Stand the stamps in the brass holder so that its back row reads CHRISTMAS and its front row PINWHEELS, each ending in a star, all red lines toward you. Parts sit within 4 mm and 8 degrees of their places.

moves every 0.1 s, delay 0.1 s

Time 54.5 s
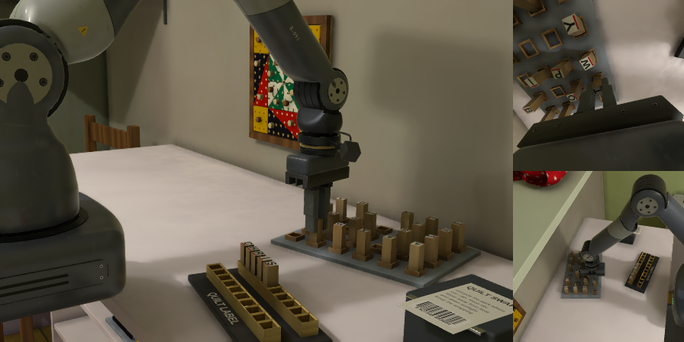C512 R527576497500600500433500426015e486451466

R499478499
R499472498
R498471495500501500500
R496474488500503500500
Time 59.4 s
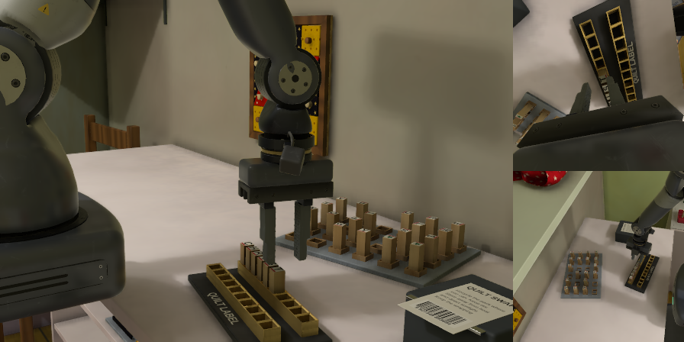C512 R515568441500600500403500476032e480433434

R542500529501522500500
R546500531501524500500
R549500533500525500500
R550500534500525500500
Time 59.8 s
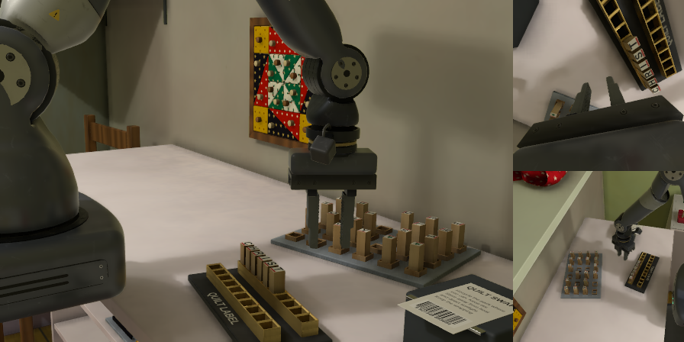C512 R532568453500600500400500506032e488440441

R550500534500525500500
R549500533500525500500
R550500534500525499500
R549500533500525499500
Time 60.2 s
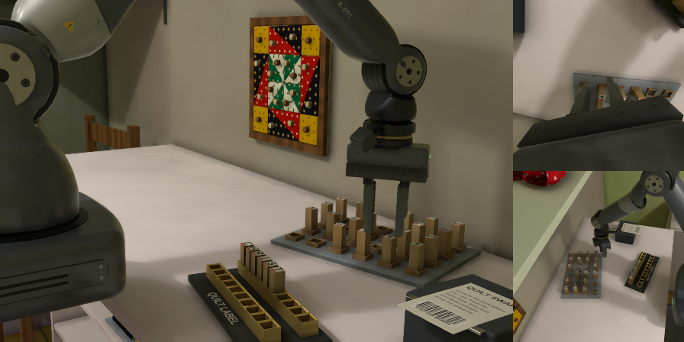C512 R553568467499600500409499542032e498453448

R546500531501524499500
R538500525501521499500
R530499520500518499500
R520499514500512499500
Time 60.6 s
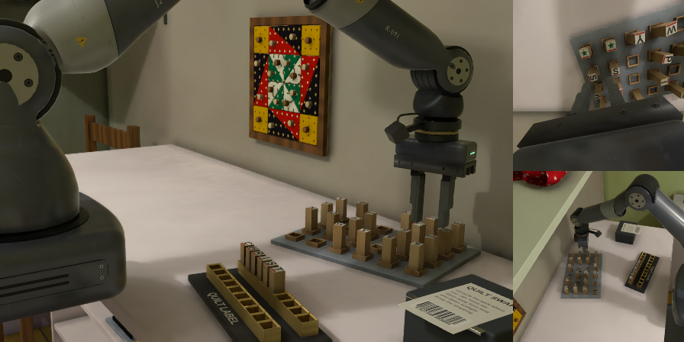C512 R573568481499600500430500572032e506467454

R512500508501507499500
R506499503
R502499500500501500500
hold
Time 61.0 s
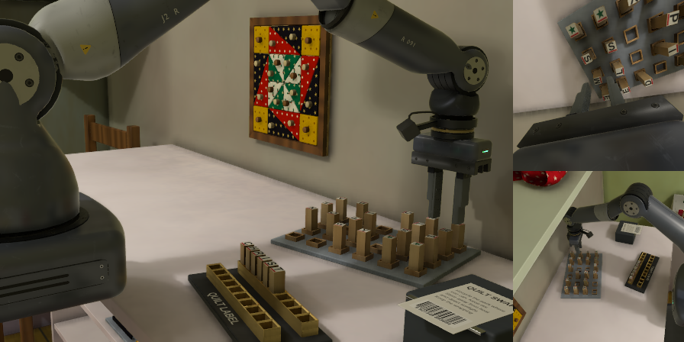C512 R577568483500600500435500576032e507471455

hold
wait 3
R499498499
hold
hold
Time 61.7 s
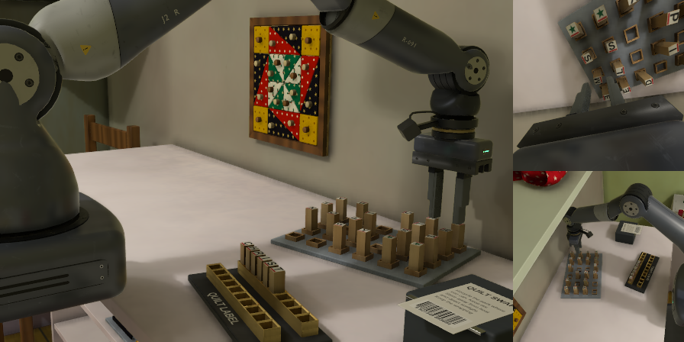C512 R577568483500600500435500576032e507470455

hold
R499506499
R500512499
R500517499
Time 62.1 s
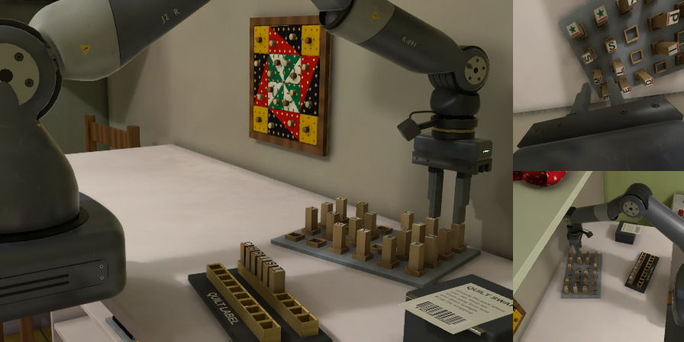C512 R577571483500600500435500576032e508472455

R500517499
R499514499
R499508499501501500468
R499504499
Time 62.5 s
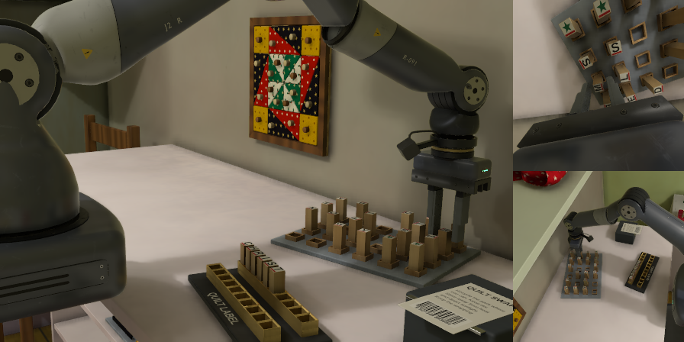C512 R577577483500600500435500576031e509476455

R499501500500500500500
hold
hold
hold
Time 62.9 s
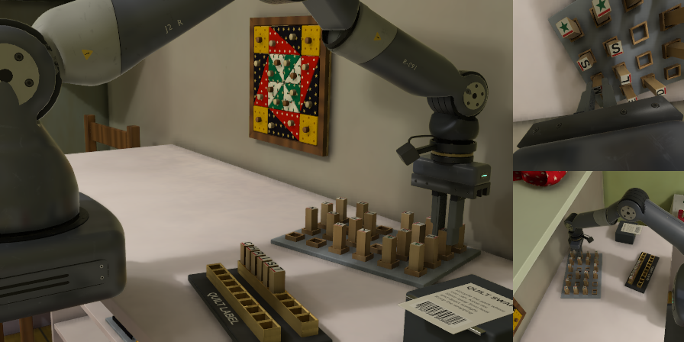C512 R577577483499600500436500577015e509476456

R499499499500499500500
R499499499500493500500
R500498499500487500500
R500493500500490500500
R499487500
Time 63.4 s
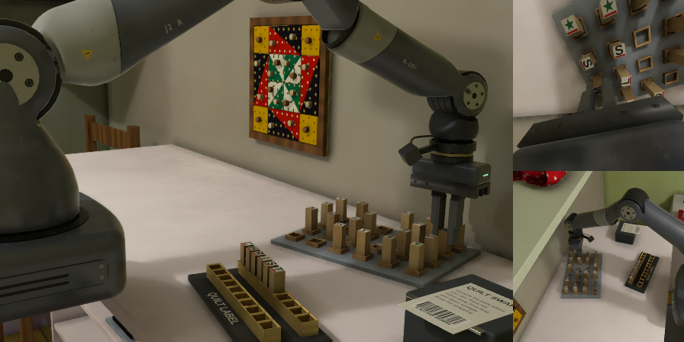C512 R577577483499600500427500568015e509475455

R499478499
R499472498500499500500
R496471496500498500500
R491475493500496500500
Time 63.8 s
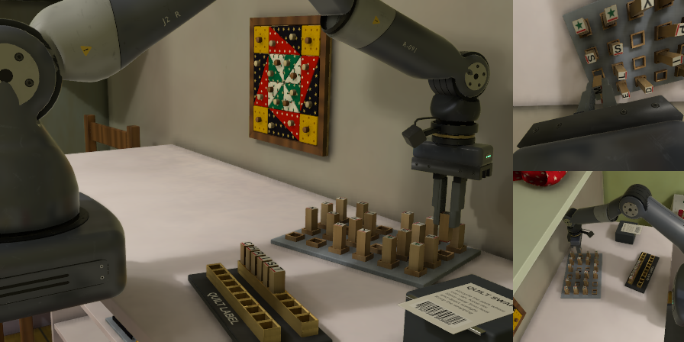C512 R576567483499600500425500567015e507469454

R482483487500491500500
R474491480500486500500
R465496473500483500500
R458498468500480500500
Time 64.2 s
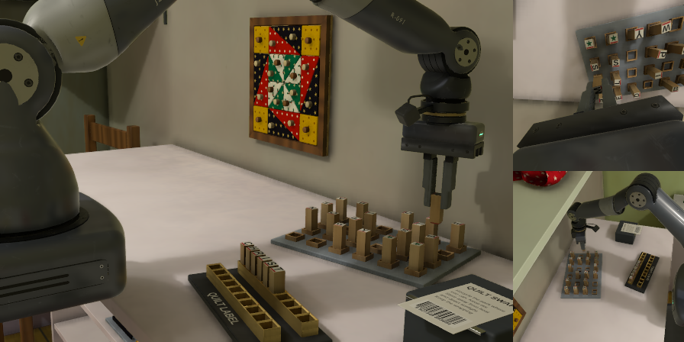C512 R568561476500600500416500554015e500456450

R454499464500478500500
R452499462500478500500
R451500463500479501500
R450501462500478501500
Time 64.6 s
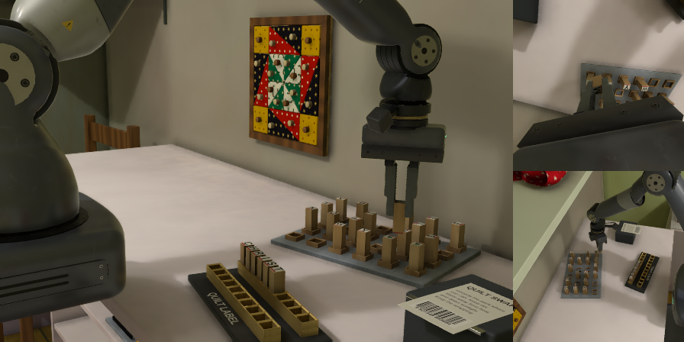C512 R548561461501600500403500525015e490442441

R451502463500478500500
R451503463500478500500
R452503463499478501500
R456503466499479501500
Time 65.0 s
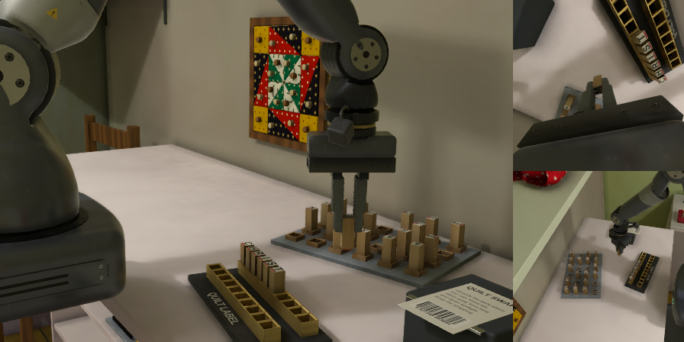C512 R525563443500600501401500488015e480433433

R462504470500481500500
R471503477500485500500
R480502485500489500500
R488502491500493500500
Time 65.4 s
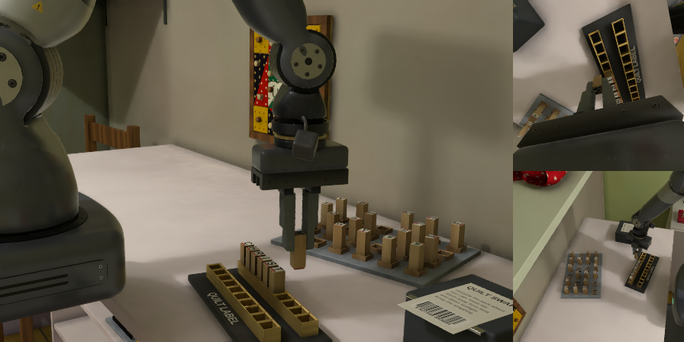C512 R512564433500600501406500467015e476429428

R494501495
hold
hold
hold
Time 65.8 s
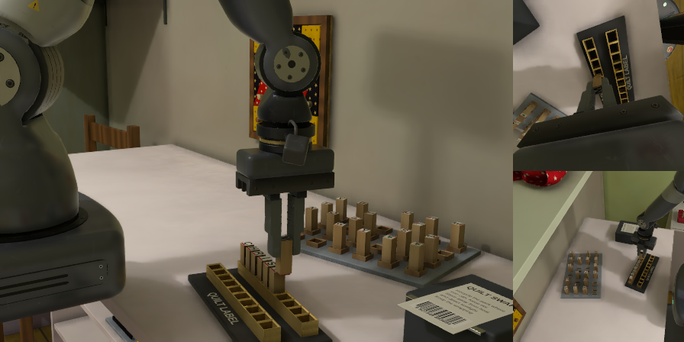C512 R510565432500600501407501463015e475429428

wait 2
R500500500
hold
R500500500
R500500500
hold
R500501500
R500506500
R500512500
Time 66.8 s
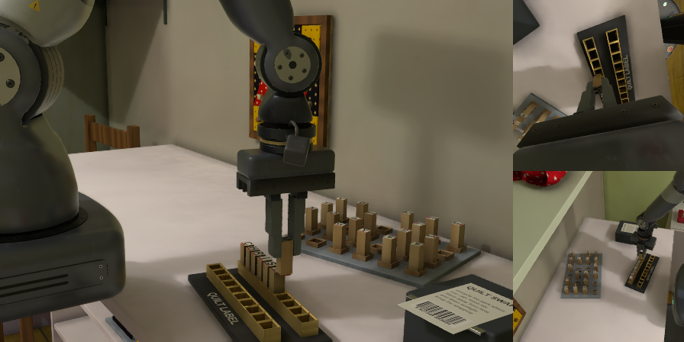C512 R511565432500600501407501463015e477430428

R499516500
R499517500
R499514499
R500510499
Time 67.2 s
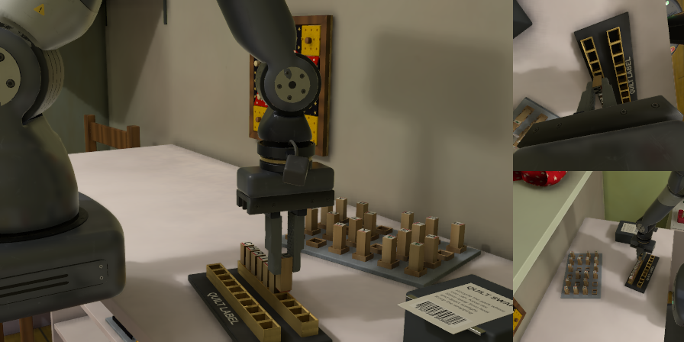C512 R510572432500600501407500463015e483434429

R500508500
R499508500
R500507500
R500506500
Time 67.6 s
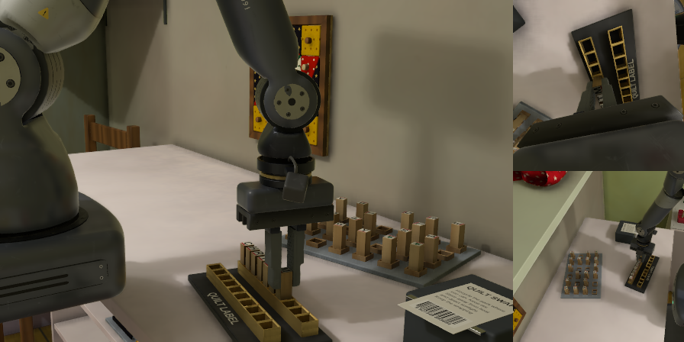C512 R510576432500600501407501463015e486437429

R499504500
hold
hold
R500500500
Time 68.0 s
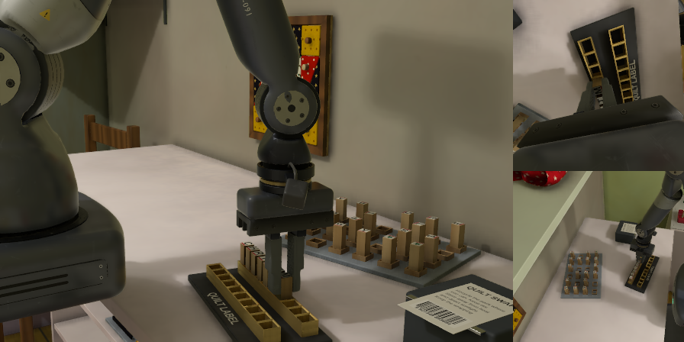C512 R511577432500600501407501463015e487437429

hold
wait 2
R500500500500500500517
hold
hold
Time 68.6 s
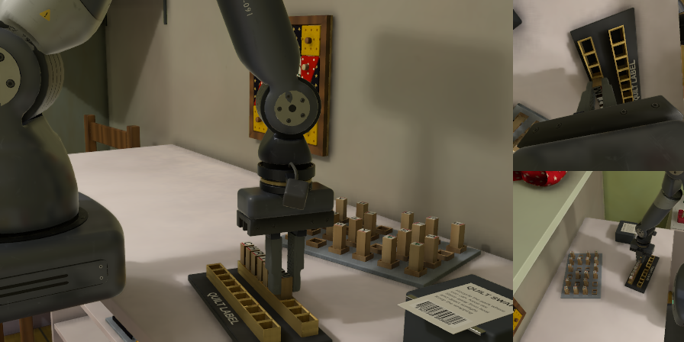C512 R511577432500600501407500463024e487437429

hold
hold
hold
R499497499
R499492499
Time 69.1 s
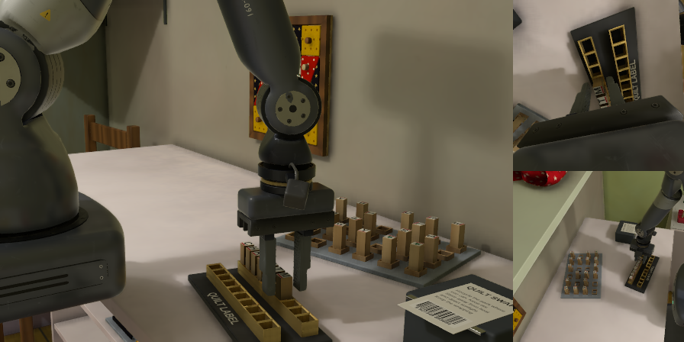C512 R511577432500600501407500463032e487437429

R499487501
R501481504500503500500
R503480509500508500500
R506486517500515500500
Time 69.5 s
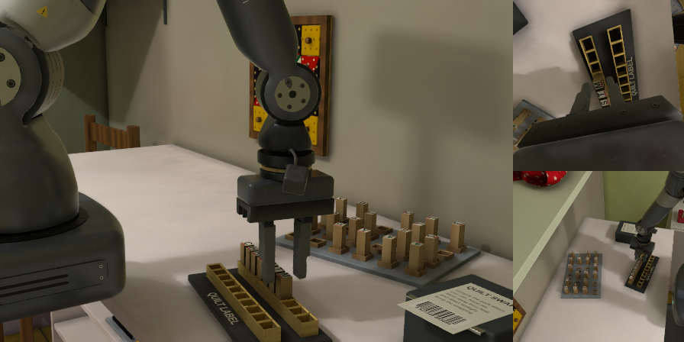C512 R511570433500600501406500466032e480432430

R508494527500522500500
R511499536500529500500
R513500542500533500500
R515500547500535500500
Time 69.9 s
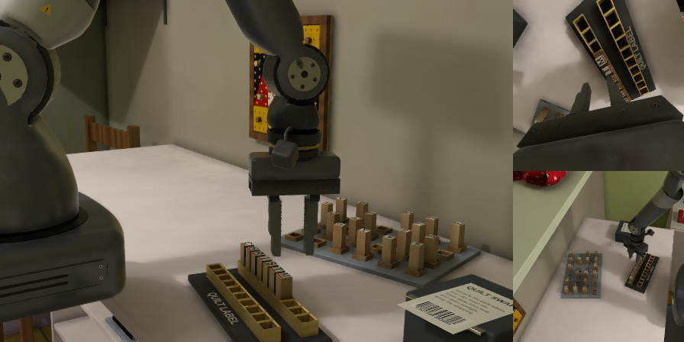C512 R515568446500600500400500502032e480434438

R515500548500536500500
R515500548501536500500
R515500549501536500500
R516500549501536500500
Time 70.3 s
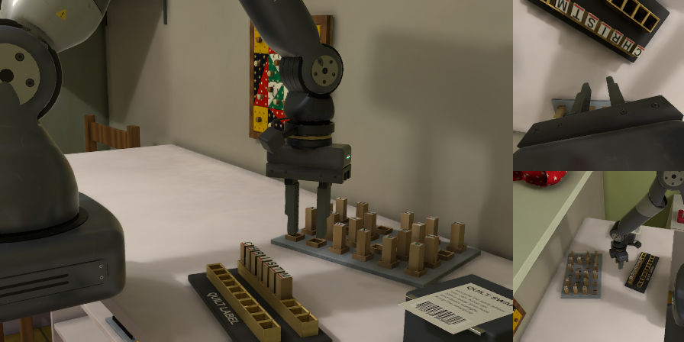C512 R522568467500600500414500552032e482438449

R516499548500536500500
R515499549500536500500
R515500549501536500500
R515500548501536499500
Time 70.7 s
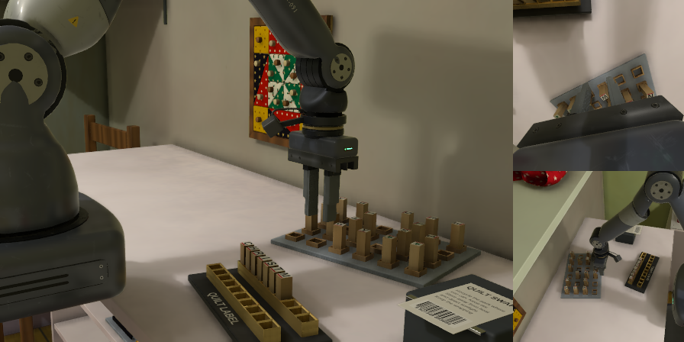C512 R528568488500600499452501588032e484445460

R515500547500536499500
R515499549501536500500
R515499548501536500500
R514499545501535500500
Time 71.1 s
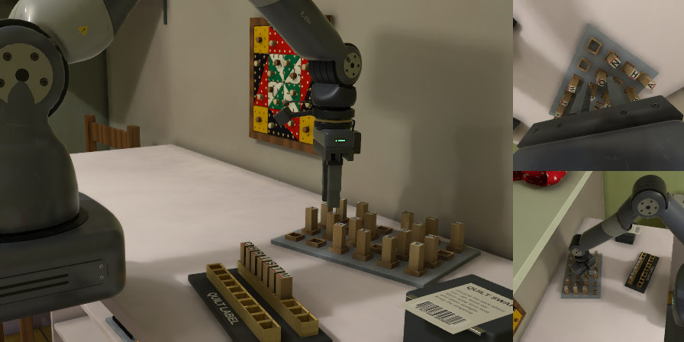C512 R535568510500600500504500600032e487455471

R513500541501533500500
R511500534500529500500
R508499525500523499500
R505499517501515499500
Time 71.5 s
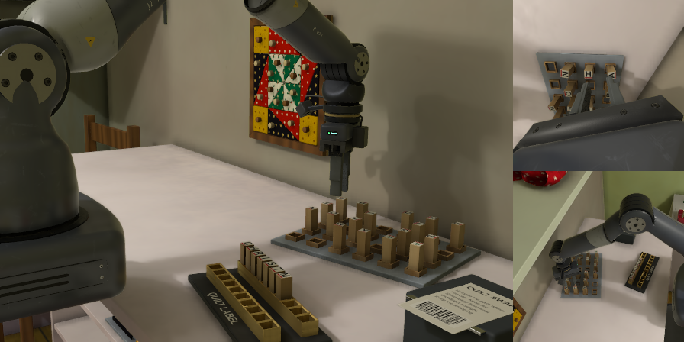C512 R541568526499600499548501588032e489465478

R503499509501509500500
hold
R500499500
hold
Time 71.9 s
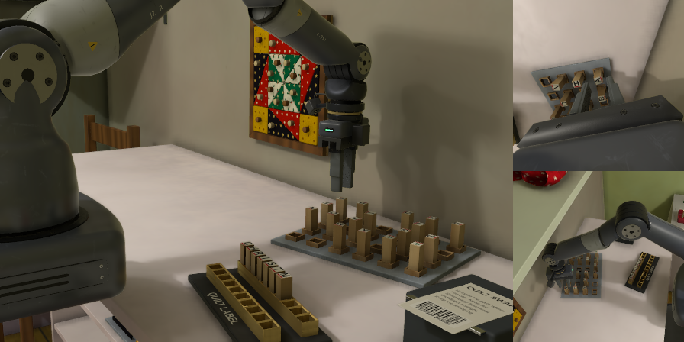C512 R542568530499600500558501581032e489468479

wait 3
R500499498
hold
R500499498
hold
hold
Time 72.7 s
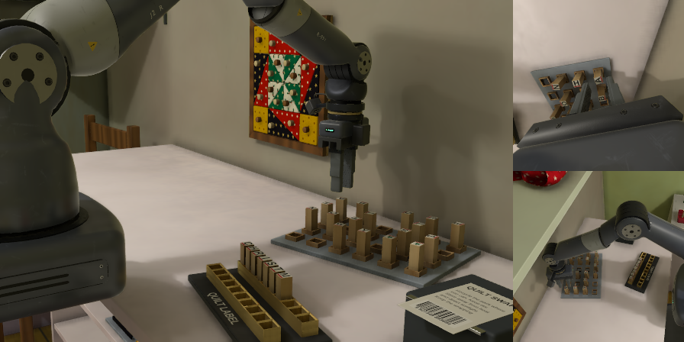C512 R542568530499600500558500582032e489467479

R500506499500499500500
R500514498500498500500
R500518498
R500517499
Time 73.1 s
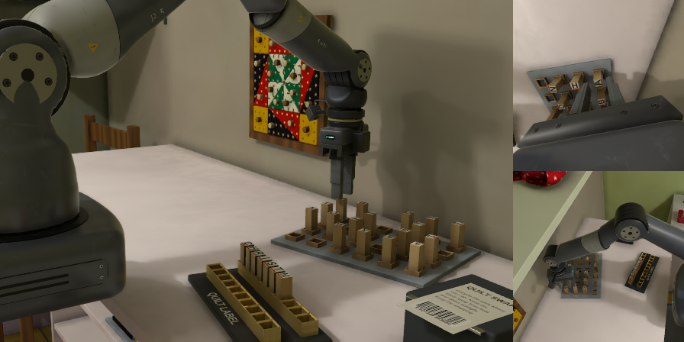C512 R542573530499600500556501583032e490470480

R500514499
R499509499501500499468
R499504499
R499501499500500500500
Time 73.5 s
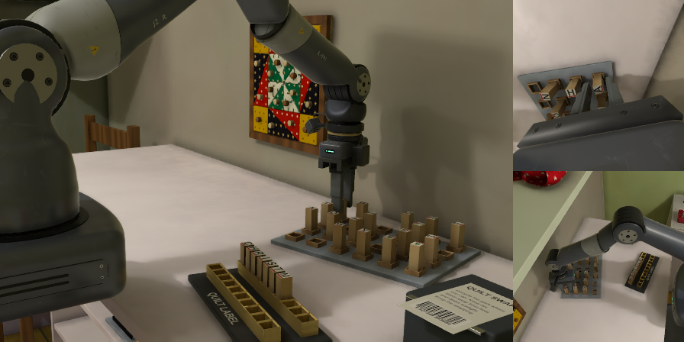C512 R542578530500600500556500583021e491472481

R500499499
hold
hold
R500499499500501500500
R500499499500508500500
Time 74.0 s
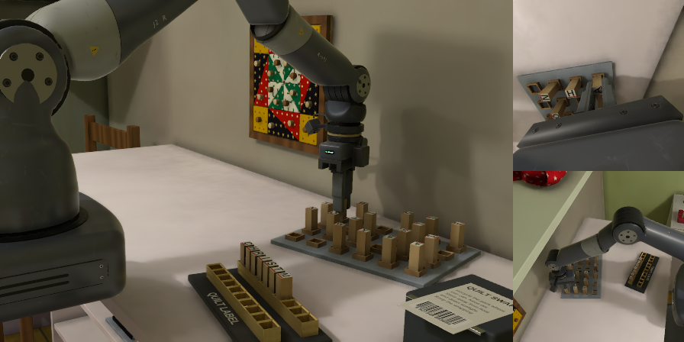C512 R542578530500600500557500582015e491473481

R500498499500513500500
R499493499500510500500
R499486499
R499478499
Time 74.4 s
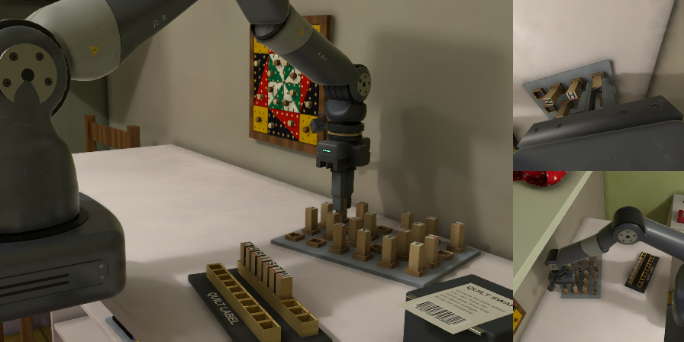C512 R542576530500600500567500574015e490471481

R500471498500499500500
R499470495500496500500
R497474490500492500500
R495483481500486500500
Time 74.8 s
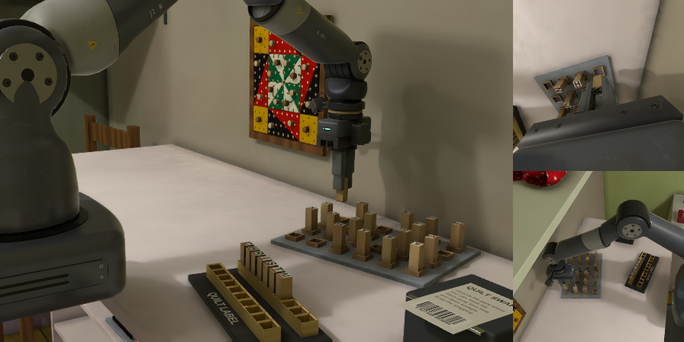C512 R542565529500600500564500577015e488463477

R492491472500479500500
R489496462500471500500
R487498456500466500500
R486499451500464500500
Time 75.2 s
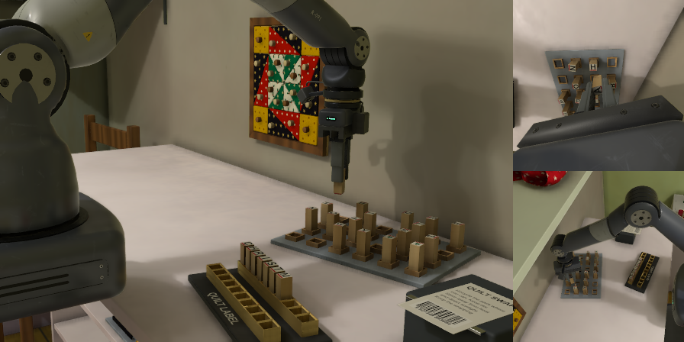C512 R538561516500600500533500594015e485452469

R486499449500464500500
R485499448499463500500
R485499448499463500500
R485499449499463500500
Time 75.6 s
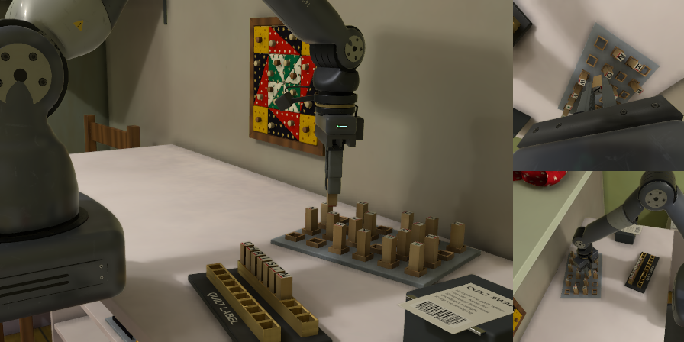C512 R532561494500600500480500598015e482442458

R485499448500463500500
R485499448500463500500
R485499448499462500500
R485500449499462500500
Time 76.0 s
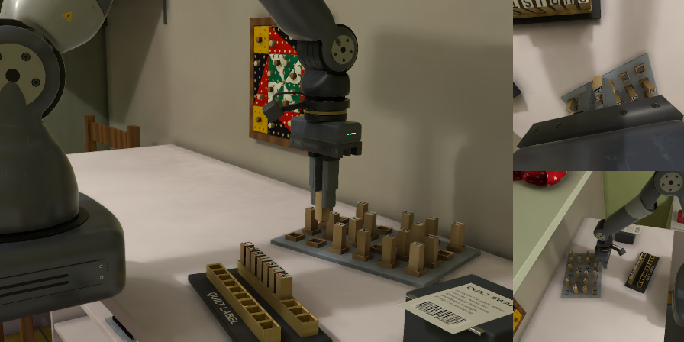C512 R526561472500600501431500573015e479435447

R485500449500463500500
R485501449500464500500
R485503449499463500500
R486504451499463500500
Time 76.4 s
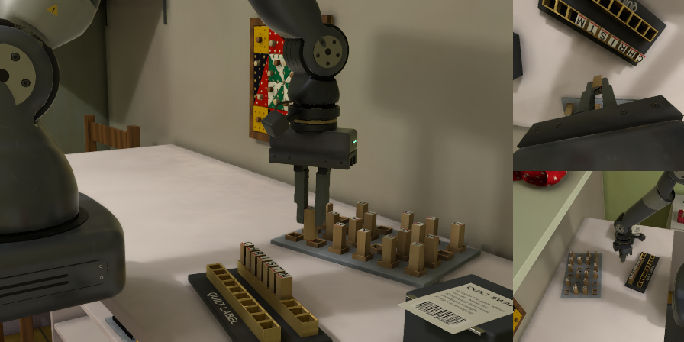C512 R519562450500600501404500526015e477431435

R487504453499464500500
R488503460500468500500
R490503468500473500500
R494502479499482500500
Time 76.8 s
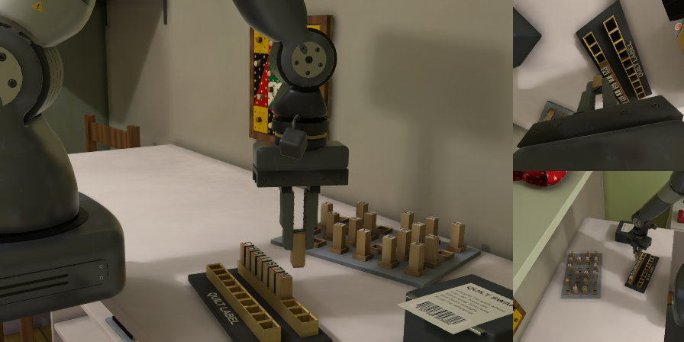C512 R514564431500600501403500477015e476430426

R497502488499489500500
R498501495500494500500
R499500498500498500500
hold
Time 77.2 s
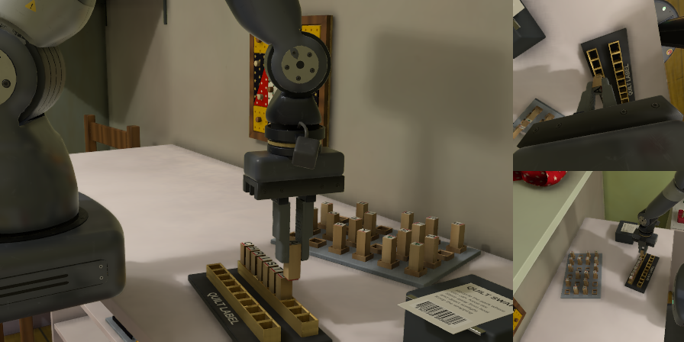C512 R512565427500600501407500463015e476430425

hold
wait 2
R500500501
hold
hold
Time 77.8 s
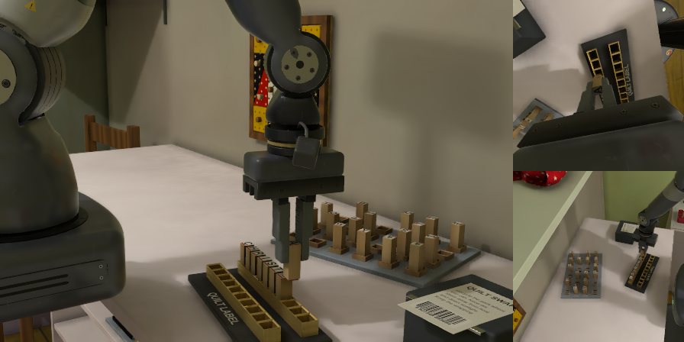C512 R512565427500600501407500463015e476430425

hold
R499506500
R499513500
R500517500
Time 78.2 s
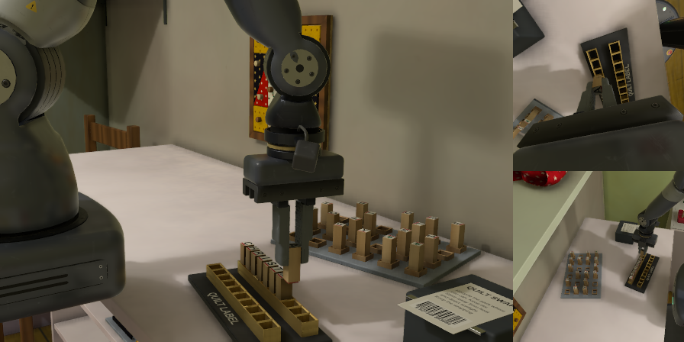C512 R512567427500600501407500463015e479431425

R500517500
R500514500
R500510500
R499508500
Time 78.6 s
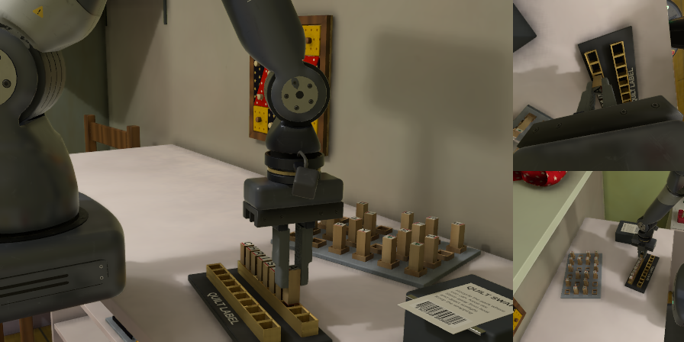C512 R512574427500600501407500463015e485435426

R499508500
R500507500
R500506500
R500504500
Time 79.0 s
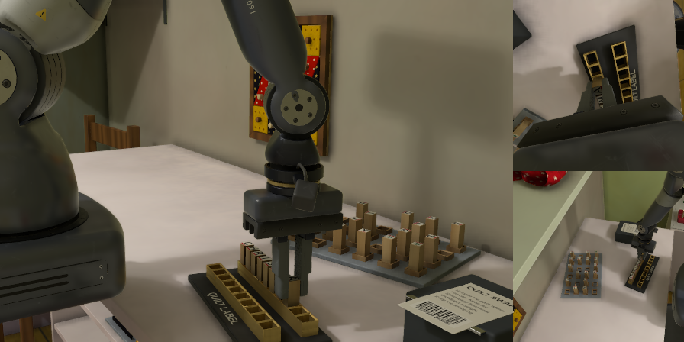C512 R512577427500600500407500463015e488438426

hold
hold
R500500500500500500517
hold
hold
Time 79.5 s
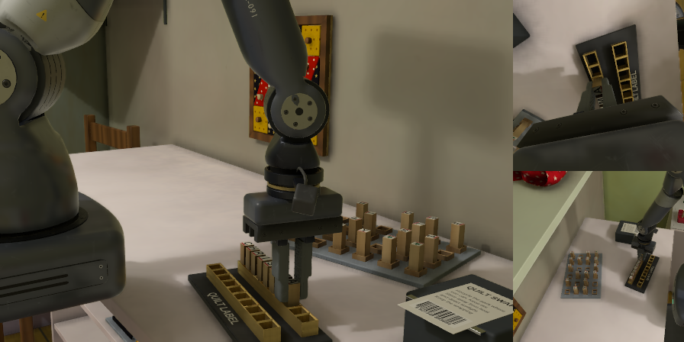C512 R513577427500600500407500463019e488438426

hold
R499498499
R499493499
R500487500
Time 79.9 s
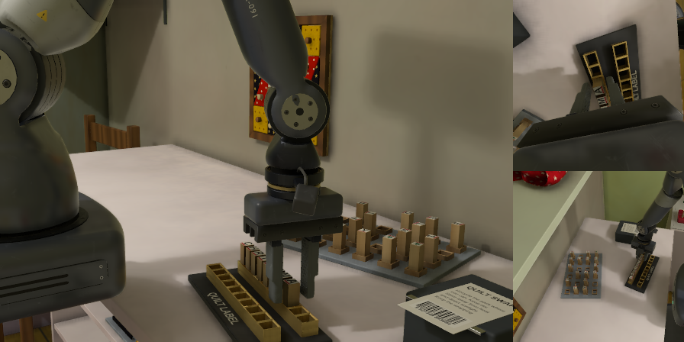C512 R512577427500600500407500463032e487437426

R503481503500502500500
R507479506500505500500
R515485513500509500500
R523493520500514500500
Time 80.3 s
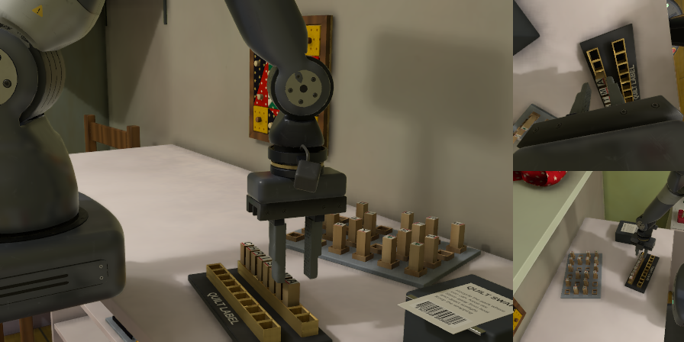C512 R515569429500600500405500468032e482433427

R533498528500520500500
R541499534500523500500
R547500539500525500500
R549500541500526500500
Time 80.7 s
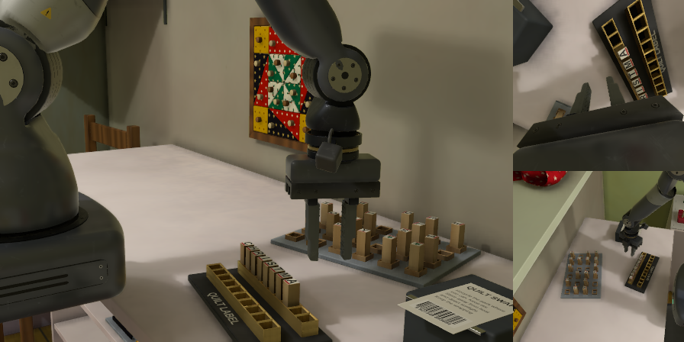C512 R533568444500600500400500502032e488439435

R549500541501526500500
R549500541501526499500
R548501540500526499500
R545501538500525500500
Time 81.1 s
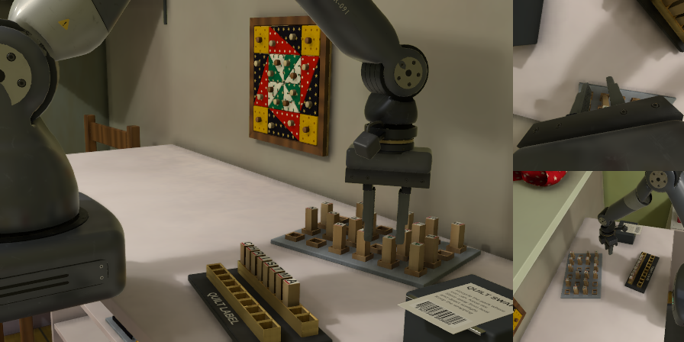C512 R554568462500600500408500540032e497450444

R539500532501523500500
R531500525501519499500
R520499517500513499500
R511499510500507499500
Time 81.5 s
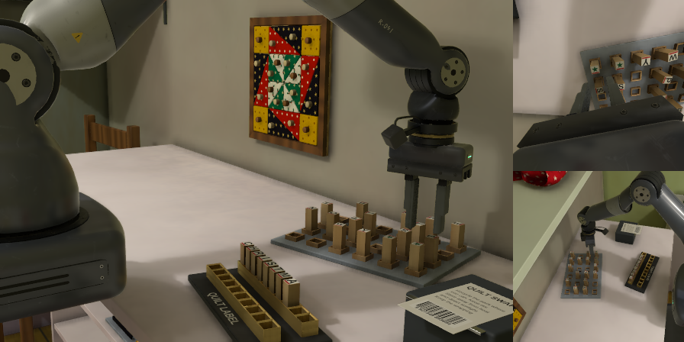C512 R567569473499600500422499562032e503461450

R505499504
R502499500501501500500
hold
hold
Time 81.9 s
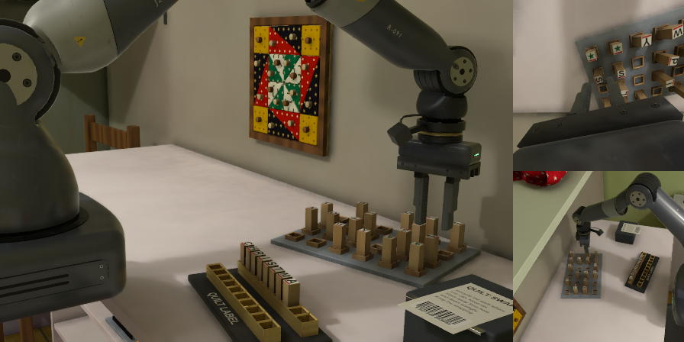C512 R569568474499600500425499566032e504462450

hold
hold
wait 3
R498506500
R498513500500499500500
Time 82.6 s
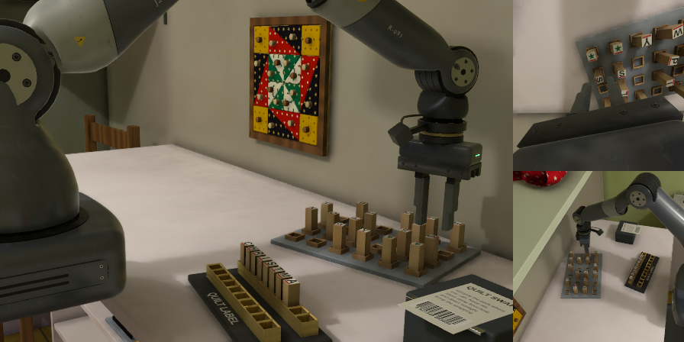C512 R569570474499600501424499565032e504462450

R499517500
R499517499
R499514499
R499509499500500499468
